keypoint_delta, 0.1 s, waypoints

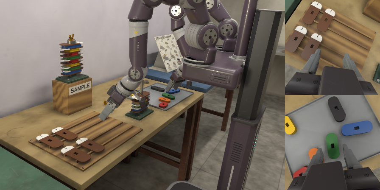R 213 497 1467, -32 87 37, 76 0 65, 57. L -114 443 943, -51 85 14, 26 0 96, 65. Base. Camera 1347, 2 35 94, 100 -7 0

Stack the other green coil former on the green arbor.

R501500501499500499499501500 L476526447519501514495501523 B500500500
